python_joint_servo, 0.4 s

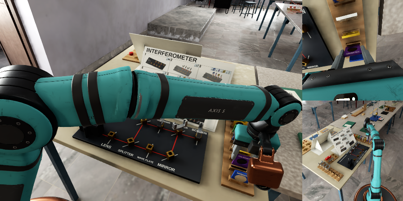R joints 40 20 82 0 77 122, 672 -509 85, 1 0 -100, 30 -95 0, 49. Base. Camera 200 -468 580, 64 47 -61, 61 -79 3
arm.servo_j([0.696, 0.347, 1.435, 0.004, 1.350, 2.135])
arm.gripper.move(0.049)
base.move(0.000, 0.000, 0.000)

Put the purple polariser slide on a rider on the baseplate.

arm.servo_j([0.599, 0.241, 1.504, 0.004, 1.387, 1.822])
arm.gripper.move(0.039)
